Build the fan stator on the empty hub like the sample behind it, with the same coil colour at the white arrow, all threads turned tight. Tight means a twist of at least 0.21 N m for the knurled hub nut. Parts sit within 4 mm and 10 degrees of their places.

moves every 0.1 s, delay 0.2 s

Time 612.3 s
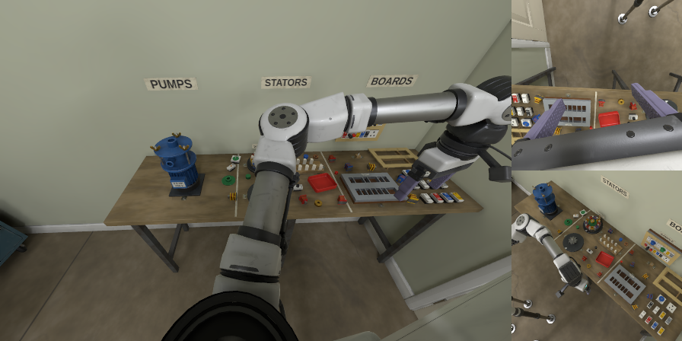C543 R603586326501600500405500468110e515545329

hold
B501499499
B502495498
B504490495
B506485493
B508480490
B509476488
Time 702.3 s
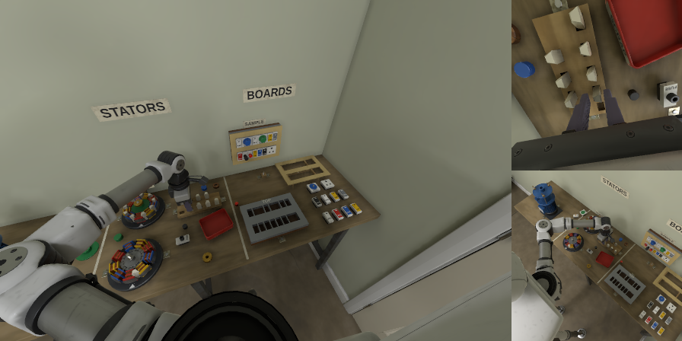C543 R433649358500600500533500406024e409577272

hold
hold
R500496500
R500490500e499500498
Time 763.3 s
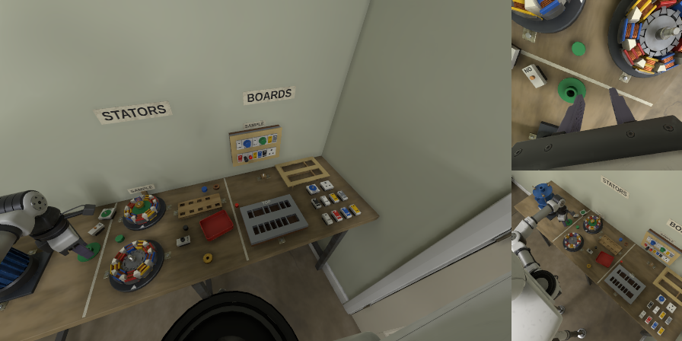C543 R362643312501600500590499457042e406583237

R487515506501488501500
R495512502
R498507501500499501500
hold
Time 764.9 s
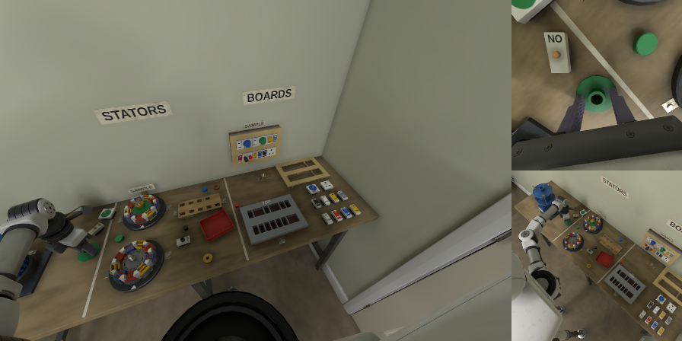C543 R352658317500600500599500483042e406589245

R500500500500500500460
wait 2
R500500500500500500472
R500499500
R500493500
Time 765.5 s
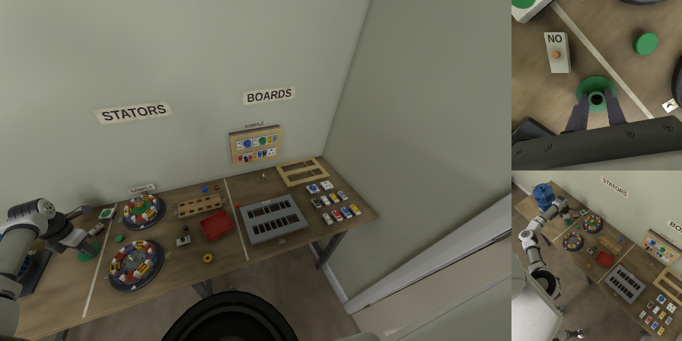C543 R352658317500600500599500483027e406589245

R500485500
R501474500
R504465499500499500500
R514463497500495500500
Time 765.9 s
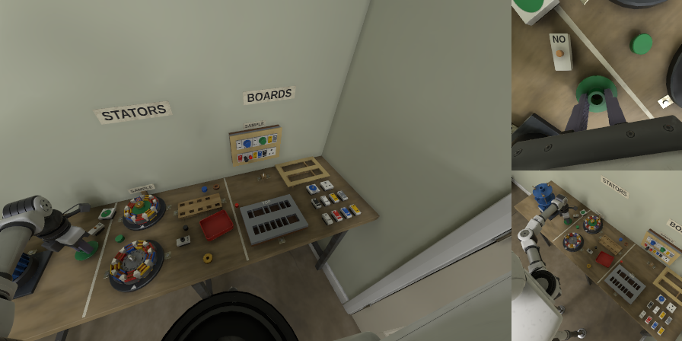C543 R352654316500600500599500483027e406588244

R525467495500491500500
R537476492500486499500
R547486490500482499500e504499468
R554492489500480499500e505500468
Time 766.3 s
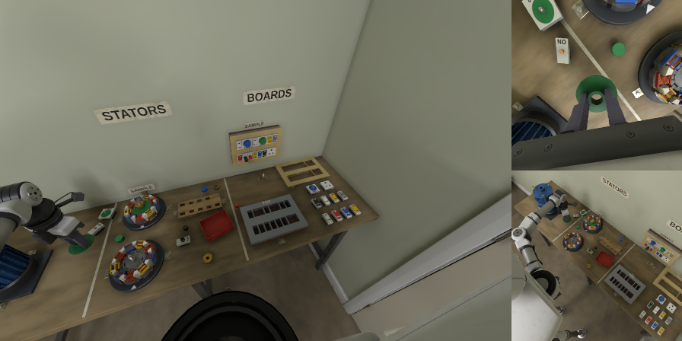C543 R360639315499600500600501493027e406580238

R556494489500479499500e506500470
R556496489500479500500
R553500489500480500500
R543504491500484499500
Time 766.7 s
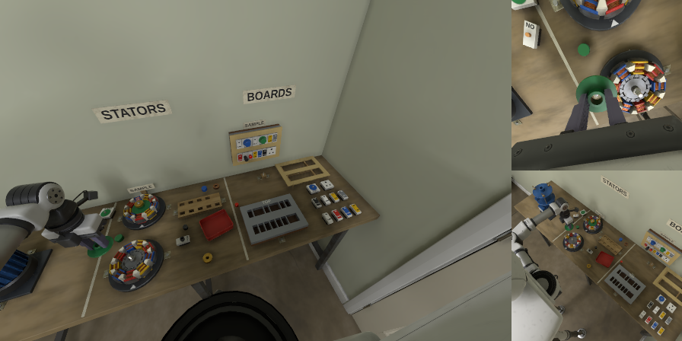C543 R387634310499600500596501526027e409578222

R531507494500489499500
R518509497500493499500
R508508499
R503505500
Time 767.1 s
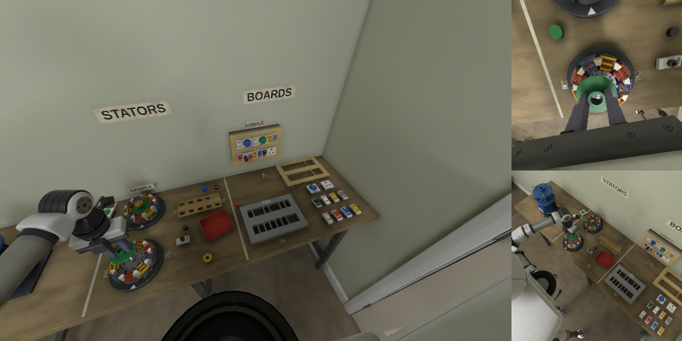C543 R400636307499600500590501543027e410579218

hold
hold
hold
R500506499501500500500
R501512498
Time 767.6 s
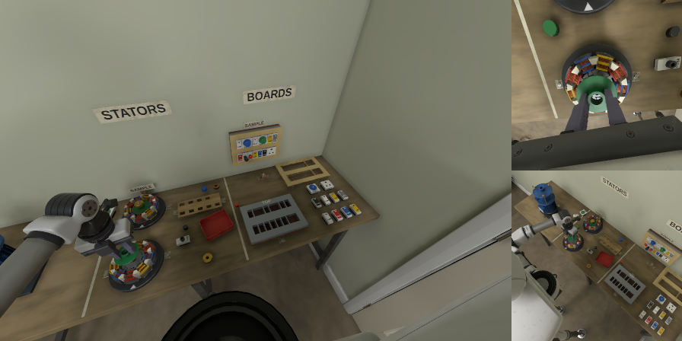C543 R402638307500600500590500544027e410580217

R501517499
R501519500500500501500
R500518500
R500514500
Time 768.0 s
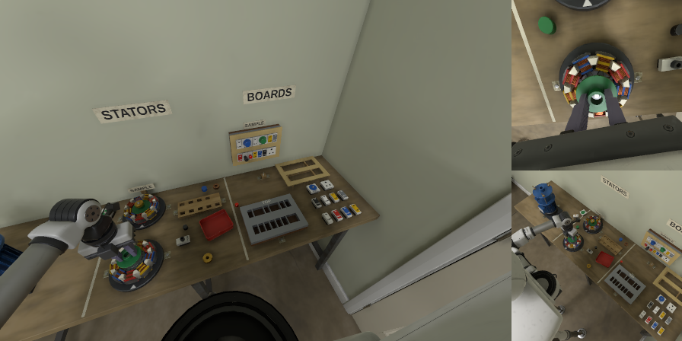C543 R402643306500600501590500544027e411583216

R500508500
hold
hold
R500502500500500500516
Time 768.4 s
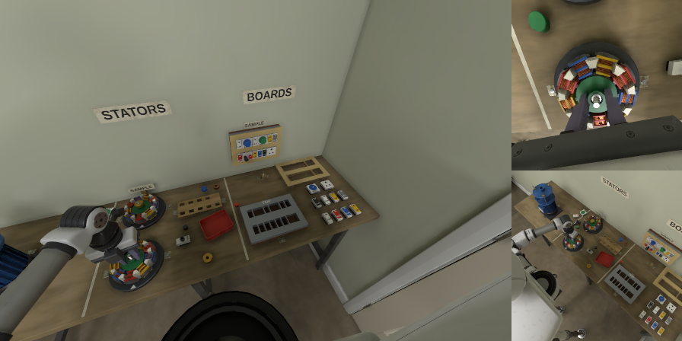C543 R402648307499600501590500544027e411585216

hold
hold
hold
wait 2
R500497500
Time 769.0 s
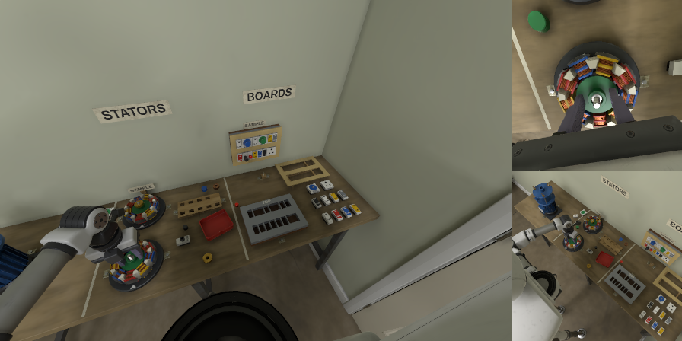C543 R402649306499600501590500544042e411585216

R500491500
R501481501500499500500
R503471501500498500500
R510469501500494500500
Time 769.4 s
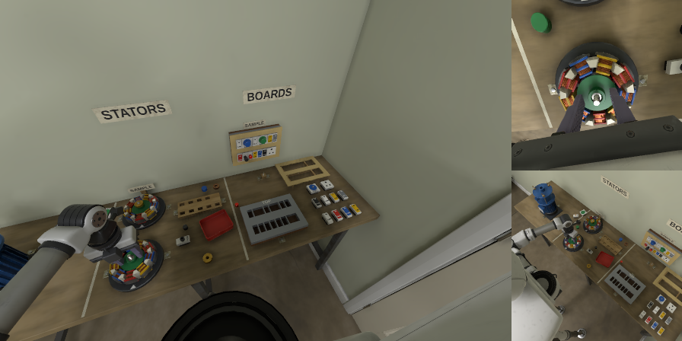C543 R402646306499600501590500544043e411584216

R521473501500488500500e499490500
R533484502500480500500e500497503
R544497504500473499500e498499506
R551506505500469499500
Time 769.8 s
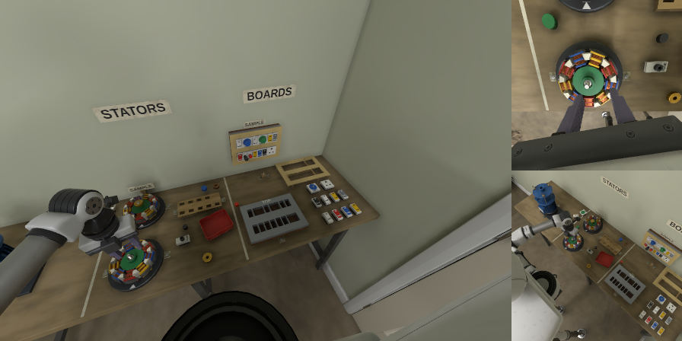C543 R408633307499600501583501556043e411578216

R555511504499467499500e495506514
R556511504499467500500e495508520
R557511504500466500500
R554512505500467499500
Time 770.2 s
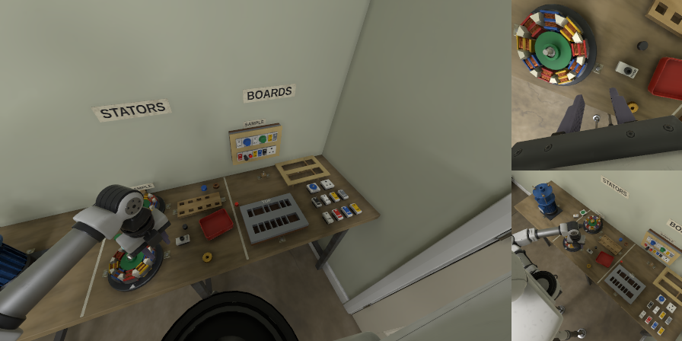C543 R431635309499600500549500587043e409578220

R549517504500470499500
R540519503500476499500
R529520502500483499500
R517519501500489500500
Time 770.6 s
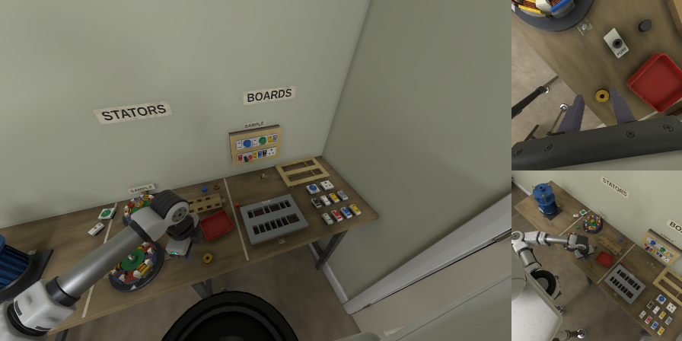C543 R453644311499600500505500600043e407584232

R507515500
R501510500
hold
R500501500
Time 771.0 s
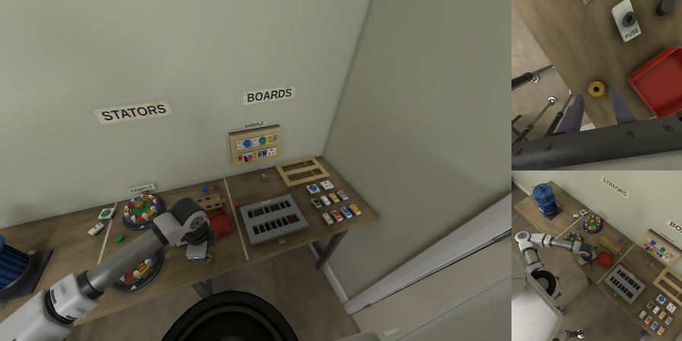C543 R460651311500600500491500600043e407590239

hold
hold
R500507500
R500515499
R500517499
